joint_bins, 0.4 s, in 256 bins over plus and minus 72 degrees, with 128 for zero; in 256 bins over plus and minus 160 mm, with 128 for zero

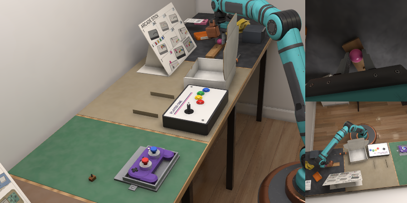R joints 27 29 69 0 82 -120, 843 -398 883, 0 0 -100, -100 -6 0, 32. Base. Camera -313 1335 1680, 62 -61 -49, -73 -68 -8

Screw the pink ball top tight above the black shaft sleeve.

128 128 127 128 130 128 64 128 128 128
